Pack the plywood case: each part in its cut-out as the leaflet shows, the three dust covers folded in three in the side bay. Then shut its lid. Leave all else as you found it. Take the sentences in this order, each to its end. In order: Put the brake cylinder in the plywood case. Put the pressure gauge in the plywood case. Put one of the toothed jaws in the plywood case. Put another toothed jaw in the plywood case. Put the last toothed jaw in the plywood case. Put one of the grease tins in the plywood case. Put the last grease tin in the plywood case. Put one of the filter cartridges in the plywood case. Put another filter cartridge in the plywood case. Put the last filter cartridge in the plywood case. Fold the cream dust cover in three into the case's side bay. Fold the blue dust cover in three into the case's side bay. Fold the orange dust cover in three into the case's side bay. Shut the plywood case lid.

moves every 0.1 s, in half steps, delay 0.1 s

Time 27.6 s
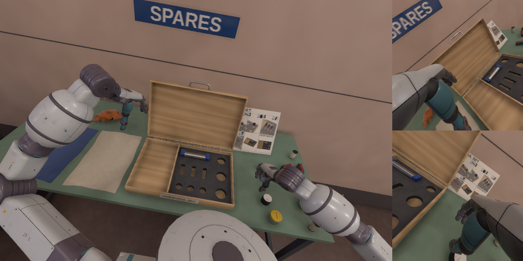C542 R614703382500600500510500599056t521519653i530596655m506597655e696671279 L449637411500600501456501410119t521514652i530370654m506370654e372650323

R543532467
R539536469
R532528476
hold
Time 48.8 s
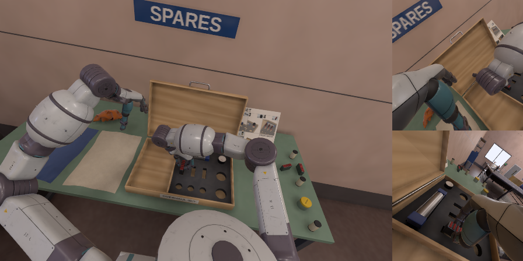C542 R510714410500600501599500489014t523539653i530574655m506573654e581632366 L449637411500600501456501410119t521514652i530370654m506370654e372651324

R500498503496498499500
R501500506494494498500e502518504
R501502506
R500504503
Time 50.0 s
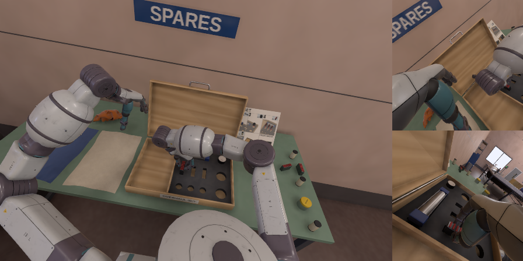C542 R511717410501600498600499491014t523539653i530574655m506573654e581636367 L449637411500600501456501410119t521514652i530370654m506370654e372651324

R500500500500494500500
R501502498500494500500
R501506498
R500508500
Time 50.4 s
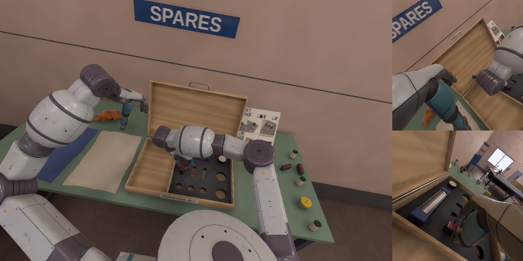C542 R511717410501600498600499495014t523539653i530574655m506573654e581636367 L449637411500600501456501410119t521514652i530370654m506370654e372651324

R500510500
R498510499
R500508497
R500508497
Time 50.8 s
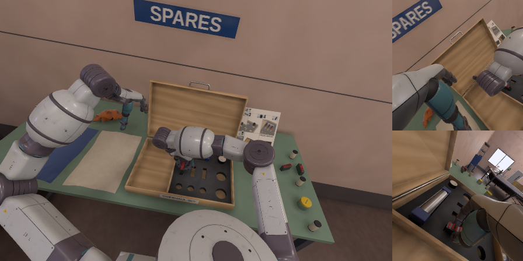C542 R511719411501600498600499495014t523539653i530574655m506573654e581637367 L449637411500600501456501410119t521514652i530370654m506370654e372651324

R500510497
Rt499517495
hold
hold
R500504497503500500500
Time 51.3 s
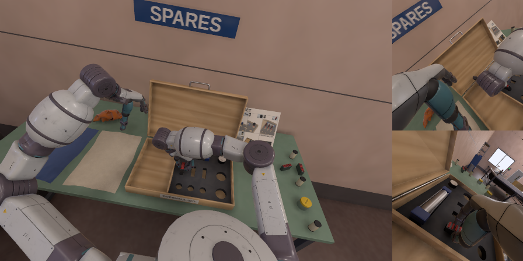C542 R511719411501600498600499495014t523539653i530574655m506573654e581637367 L449637411500600501456501410119t521514652i530370654m506370654e372651324

R500498497506500499500
R501492498507500497500
R500488500508498499500
R498488499511498498500e496476495
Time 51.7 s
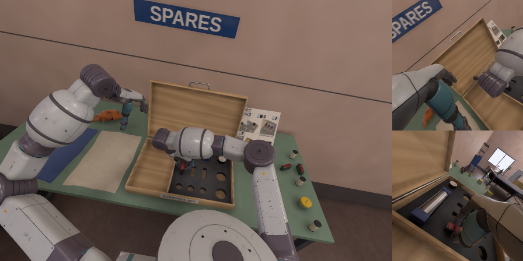C542 R511718411502600503600498495014t522539653i530574655m505573654e581636367 L449637411500600501456501410119t521514652i530370654m506370654e372651324

R500490497516500499500e496466492
R501492496516500499500
R501494496516500499500
R501494496517500497500
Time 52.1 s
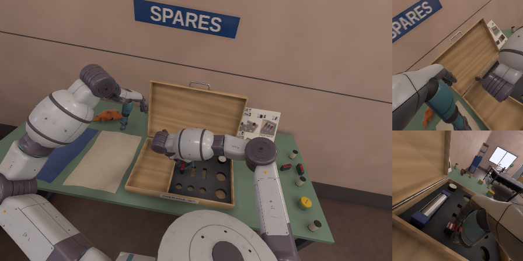C542 R511717411503599512600498496014t522539653i530574655m505573654e581631366 L449637411500600501456501410119t521514652i530370654m506370654e372651324

R500494493518500498500
R499494492518500498500
R500494493517500497500
R499494494511500498500
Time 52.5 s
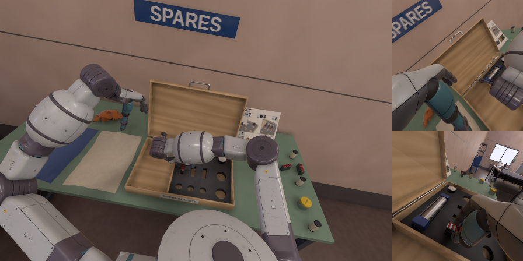C542 R511716410504596527600497495014t522539653i530574655m505573654e581628365 L449637411500600501456501410119t521514652i530370654m506370654e372651324

hold
hold
hold
R498498499497500498500
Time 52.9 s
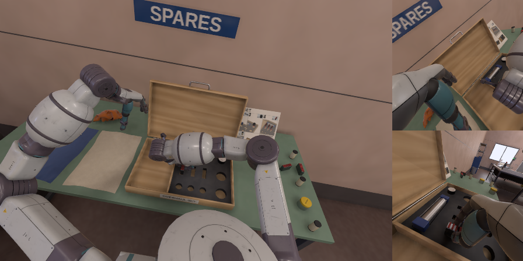C542 R511716410504596529600497495014t522539653i530574655m505573654e581627365 L449637411500600501456501410119t521514652i530370654m506370654e372651324

R498498499495502496500e496518505
hold
hold
R500496500e503508502
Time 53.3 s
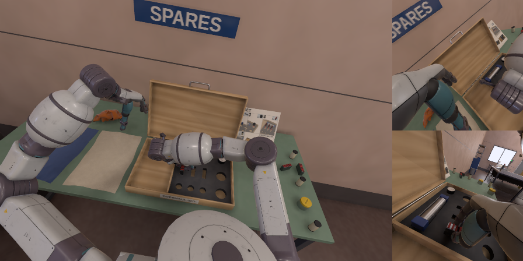C542 R510716410506596527600496494014t522539653i530574655m505573654e580630366 L449637411500600501456501410119t521514652i530370654m506370654e372651324

R500500497e508522506
R501504498e506518505
Re502504501
R500502500
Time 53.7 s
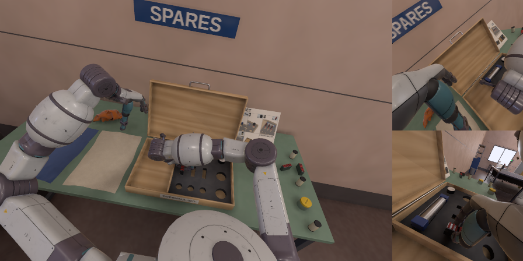C542 R511717410506596527600496494014t522539653i530574655m505573654e581633366 L449637411500600501456501410119t521514652i530370654m506370654e372651324

R501502498
R501502498
hold
hold
R500500500
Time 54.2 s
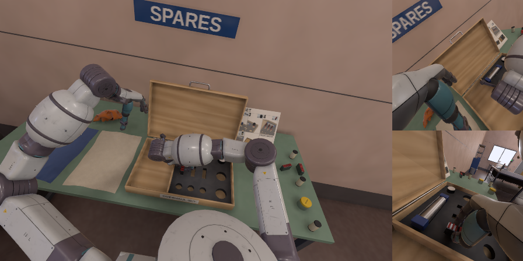C542 R511718410506596527600496494014t522539653i530574655m505573654e581633367 L449637411500600501456501410119t521514652i530370654m506370654e372651324

R500502500
R501504498
R501504498
hold
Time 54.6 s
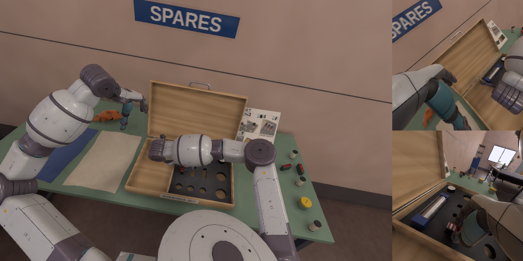C542 R511719410506596527600496494014t522539653i530574655m505573654e581634367 L449637411500600501456501410119t521514652i530370654m506370654e372651324

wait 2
R500500500t500509498i500494498m500497499
Rt499500500i500499500m500499500
Rt500499500i500501500m500501500
hold
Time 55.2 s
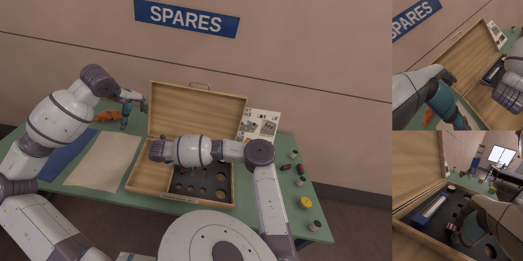C542 R511720410506596527600496494016t522537654i530574655m505574654e581634367 L449637411500600501456501410119t521514652i530370654m506370654e372651324

Rt501500500i500501500m500501500
Ri500502500m500502500
Rt500496500i500505500m500505500
Rt500494499i500508500m500507500
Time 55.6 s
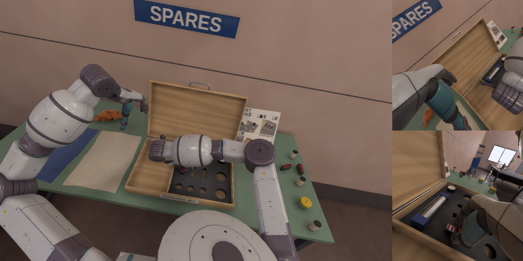C542 R511719410506596527600496494019t522536654i530576655m505576654e581634367 L449637411500600501456501410119t521514652i530370654m506370654e372651324

Rt500495499m500506500
Rt500499500i500503500
Rt500502500
hold
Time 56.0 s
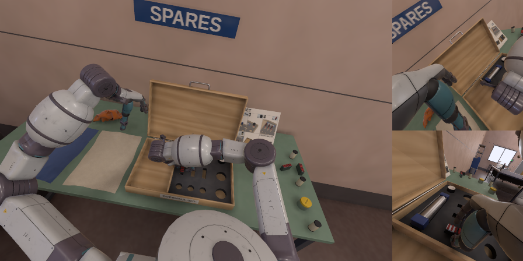C542 R511719410506596527600496494030t522532653i530583655m505582654e581634367 L449637411500600501456501410119t521514652i530370654m506370654e372651324

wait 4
R500488500t499497500i500503499m500504500
R501474498t499496500i500504499
R501468498i500503500e496468492
R504468498e498460489
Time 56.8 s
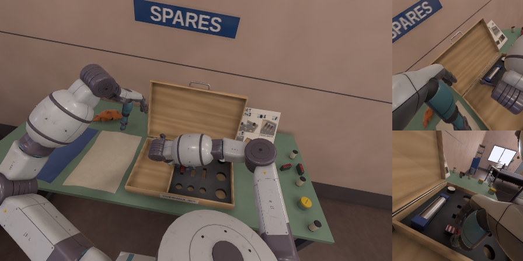C542 R511717410506596527600496494034t521531653i530585654m505585654e581633366 L449637411500600501456501410119t521514652i530370654m506370654e372651324

R518466498493500503500e515454486
R537464500485502507500e533446482
R549464501481502509500e540444479
R553468501483502507500e547462482
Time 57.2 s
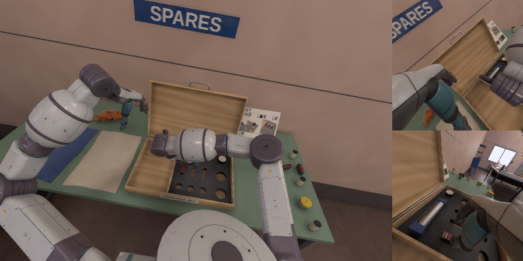C542 R516709409503598521600498494037t521529653i530587655m505586654e586620362 L448637411500600501456501410119t521514652i530370654m506370654e372651324

R568476505488502503500e566478484
R589492507492502501500
R600500508494502501500
R602500509
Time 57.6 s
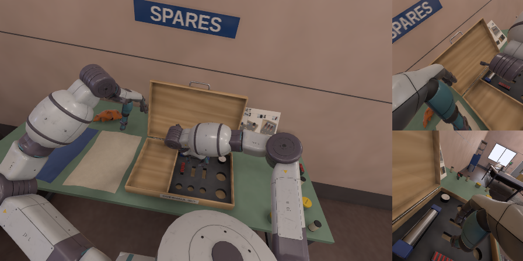C542 R529705410501599513600500493037t521529653i530587655m505586654e597617360 L448637411500600501456501410119t521514652i530370654m506370654e372651324

R602498509496500499500
R600500508e576494473
R600500508496502499500e572496473
R600500508e573500471
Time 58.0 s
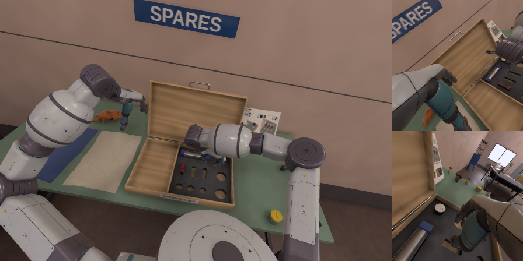C542 R550705412501599510600500492037t521529653i530587655m505586654e615617355 L449637411500600501456501410119t521514652i530370654m506370654e372651324

R600498508497502500500e572500468
R600500508497502500500e569500466
R600500508496502499500e565500465
R600500508
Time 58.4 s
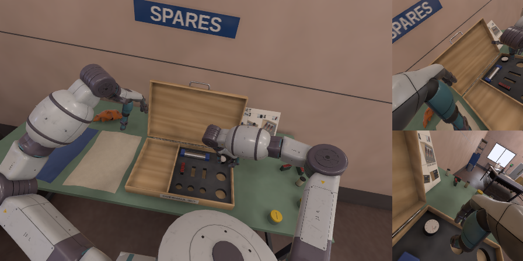C542 R572705414500600508600500491037t521529653i530587655m505586654e631617349 L449637411500600501456501410119t521514652i530370654m506370654e372651324

R599498510497500500500
R600500508497502500500
R602500509498502499500
R600500508498502499500
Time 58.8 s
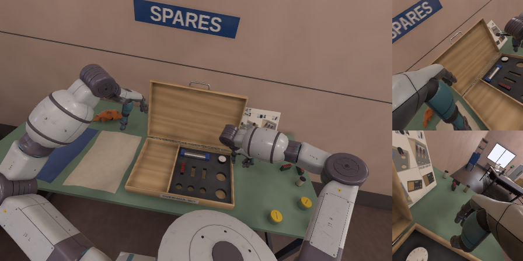C542 R595705416500600505599501490037t521529653i530587655m505586654e648619339 L449637411500600501456501410119t521514652i530370654m506370654e372651324

R599500510497500500500
R599500510496500499500
R600500508
R600500508498502499500
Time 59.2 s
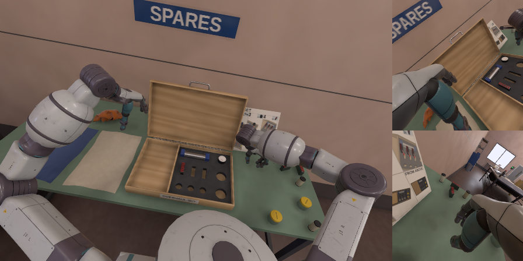C542 R614705418500600503599501490037t521529653i530587655m505586654e656621333 L449637411500600501456501410119t521514652i530370654m506370654e372651324

R600500508497502500500
R600500508
R596502510498500499500
R594502514e522504476
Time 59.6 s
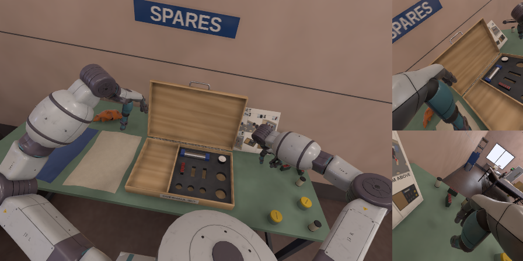C542 R638705420499600500599501489037t521529653i530587655m505586654e666625325 L449637411500600501456501410119t521514652i530370654m506370654e372651324

R593502515
R593502515
R593504515e528538481
R593506515
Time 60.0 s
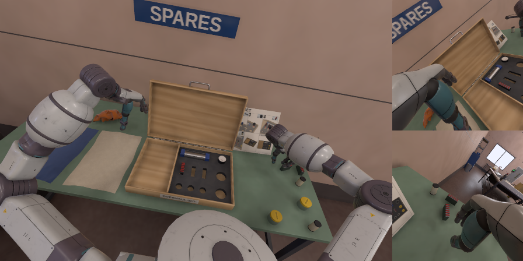C542 R655706423500600499599500489037t521529653i530587655m505586654e669627321 L449637411500600501456501410119t521514652i530370654m506370654e372651324

R594506516
R593502515
R591502514
R593502515
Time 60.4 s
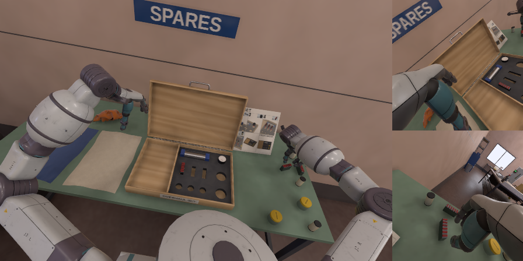C542 R677707426500600499599500489037t521529653i530587655m505586654e674633318 L449637411500600501456501410119t521514652i530370654m506370654e372651324

R592504517
R587506516
R563512511e499506504
R537520507
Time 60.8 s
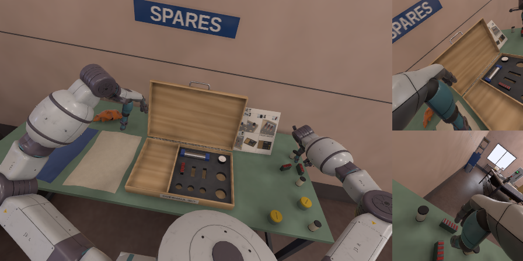C542 R694708429499600499599500489037t521529653i530587655m505586654e675636318 L449637411500600501456501410119t521514652i530370654m506370654e372651324

R523524506
R520526502
R513516502
hold
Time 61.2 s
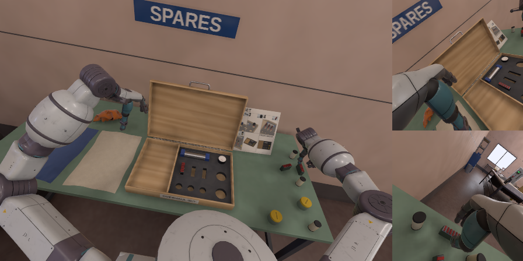C542 R701712430500600499599500489037t521529653i530587655m505586654e674638319 L449637411500600501456501410119t521514652i530370654m506370654e372651324

hold
hold
hold
hold
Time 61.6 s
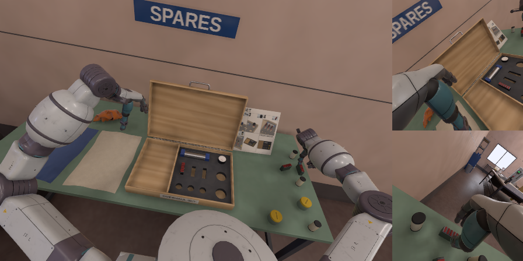C542 R702713430500600500599500489037t521529653i530587655m505586654e675638319 L449637411500600501456501410119t521514652i530370654m506370654e372651324

R502514501
R500526500
R500532500
R499530502
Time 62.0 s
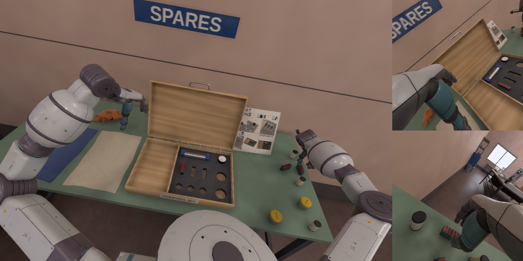C542 R702716430500600500599500489037t521529653i530587655m505586654e675639320 L449637411500600501456501410119t521514652i530370654m506370654e372651324

R499532502
R500530500502500501500
R500518500
R500506500
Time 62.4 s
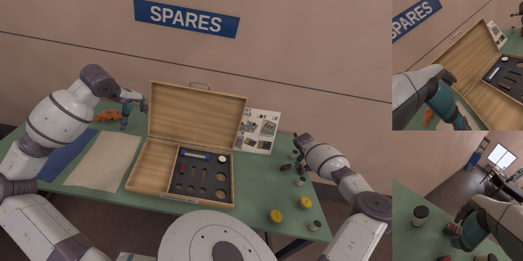C542 R702722431500600500599500489037t521529653i530587655m505586654e675642320 L449637411500600501456501410119t521514652i530370654m506370654e372651324

hold
hold
Rt500504500i500495500m501497500
Rt500506500i500494500m501495500
Ri500494500m500495500
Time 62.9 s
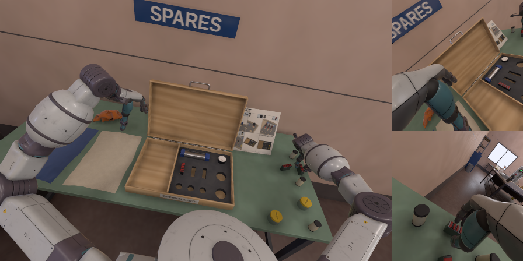C542 R702723431500600500599500489033t521531653i530584655m506585654e675643320 L449637411500600501456501410119t521514652i530370654m506370654e372651324

Rt500505500i500494500m500495500
Rt500504500i500494500m500495500
Ri500494500m500495500
Rt500504500i500498500m500495500
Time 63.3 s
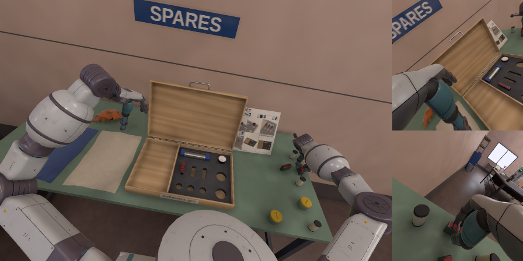C542 R702723431500600500599500489020t521537653i530577655m506578654e675643320 L449637411500600501456501410119t521514652i530370654m506370654e372651324

R500500500t500504500i500499499m500495500
Rt500500499i500497499m500499500
Rt501507498i500491498m500498499
Rt502515495i500487496m500495497
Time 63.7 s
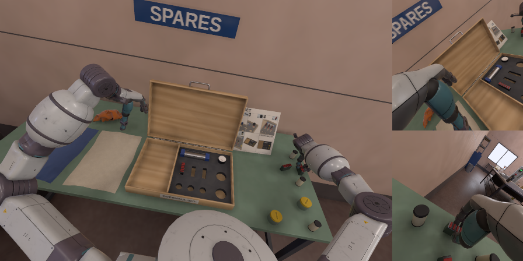C542 R702723431500600500599500489017t521538653i530575655m506576655e675643320 L449637411500600501456501410119t521514652i530370654m506370654e372651324

Rt502521494i499485495m500493497
Rm500494497
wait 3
R498482499
R500464497
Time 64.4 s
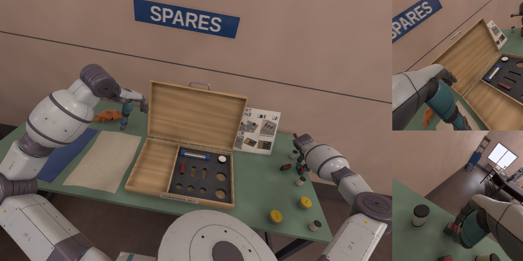C542 R702723431500600500599500489014t521539653i529574655m505575654e675642320 L449637411500600501456501410119t521514652i530370654m506370654e372651324

R500452497
R494448495
R477448494
R460450491
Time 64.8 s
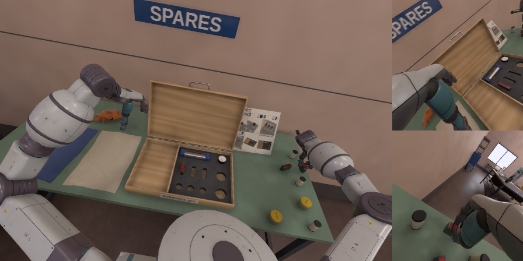C542 R701714430500600501599500489014t521539653i529574655m505575654e675640319 L449637411500600501456501410119t521514652i530370654m506370654e372651324

R451452489e499472492
R447454489e496472495
R429470488e494478501
R411488487e491484509
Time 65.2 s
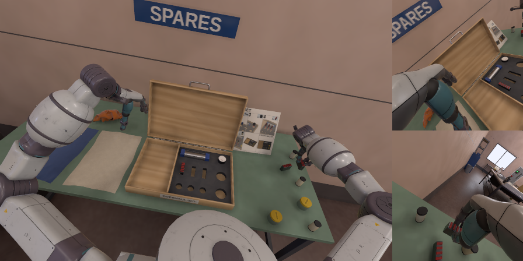C542 R690705428500600501599500489014t521539653i529574655m505575654e676634316 L449637411500600501456501410119t521514652i530370654m506370654e372651324

R401498487e489488512
R399498489e487490515
R398496491e484490518
R398498488e481490523
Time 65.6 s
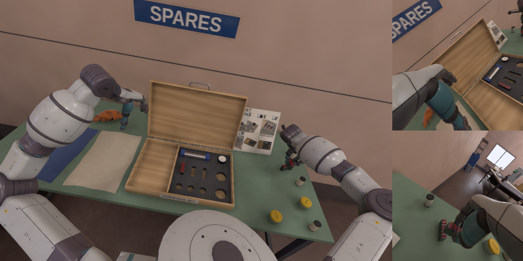C542 R670705425500600501599500489014t521539653i529574655m505575654e674632317 L449637411500600501456501410119t521514652i530370654m506370654e372651324

R398498488e478486524
R398498488497500500500
R399498489
R399498489
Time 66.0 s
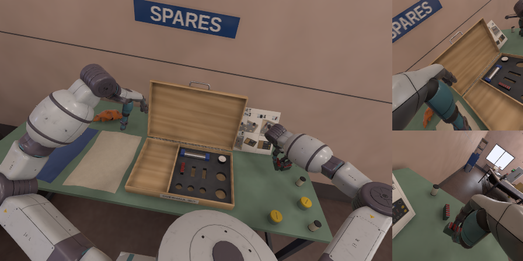C542 R646705422501600501599499489014t521539653i529574655m505575654e668629324 L449637411500600501456501410119t521514652i530370654m506370654e372651324

R399498489
R398498488e464490536
R398498488e461488536
R399498489499498502500e460486535
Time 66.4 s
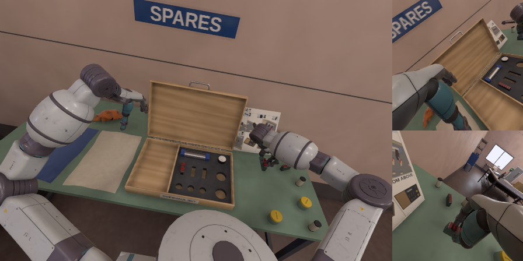C542 R627705420501600501599499489014t521539653i529574655m505575654e663628329 L449637411500600501456501410119t521514652i530370654m506370654e372651324

R399498489
R401498487
R401498487
R399498489e446490540
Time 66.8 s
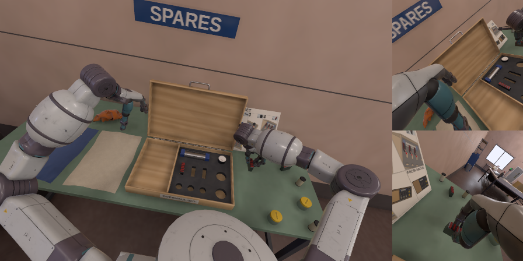C542 R604705417500600501599500490014t521539653i529574655m505575654e652626338 L449637411500600501456501410119t521514652i530370654m506370654e372651324

R399498489e436472538
R399496489e428460535
R399496486e431472534
R401496487e435488535
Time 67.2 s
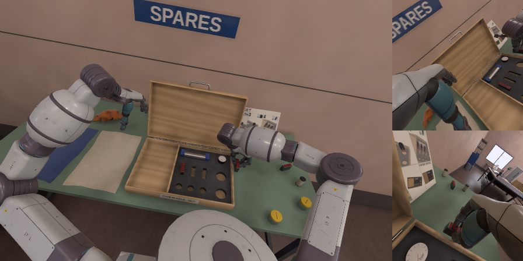C542 R585705414500600501599500490014t521539653i529574655m505575654e641621344 L449637411500600501456501410119t521514652i530370654m506370654e372651324

R401498487e434498536
R401498490e430498536
R399498489e419482530
R401498487500498500500e409466523
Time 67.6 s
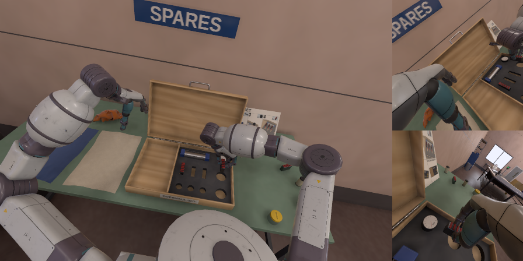C542 R564705412500600500599500490014t521539653i529574655m505575654e627619352 L449637411500600501456501410119t521514652i530370654m506370654e372651324

R399496486e409476523
R402496489e422494523
R413506491e431510524
R426514496e438514522
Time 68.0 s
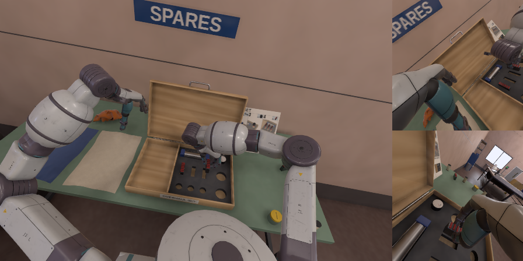C542 R541706409501600500600499490014t521539653i529574655m505575654e605616358 L448637411500600501456501410119t521514652i530370654m506370654e372651324

R431516497e439516520
R434516499e443518518
R455518497e458516514
R478520499e480512508
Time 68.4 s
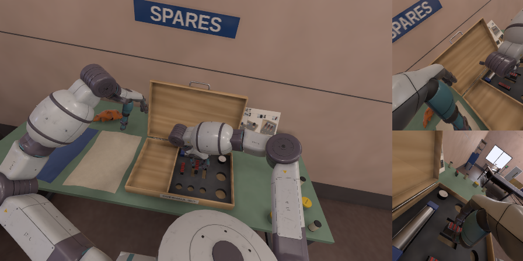C542 R528710408501600500600500490014t521539653i529574655m505575654e596619361 L449637411500600501456501410119t521514652i530370654m506370654e372651324

R494520501
R497518500
R497510500
hold
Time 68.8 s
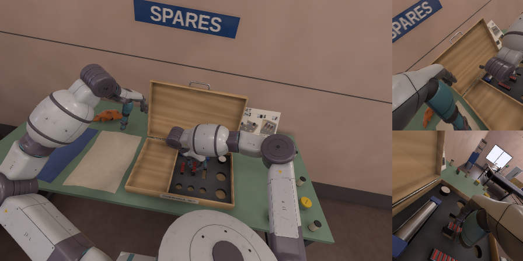C542 R527714408500600500600500490014t521539653i529574655m505575654e592622362 L449637411500600501456501410119t521514652i530370654m506370654e372651324

hold
hold
R502498501500502500500
R500500503500504500500
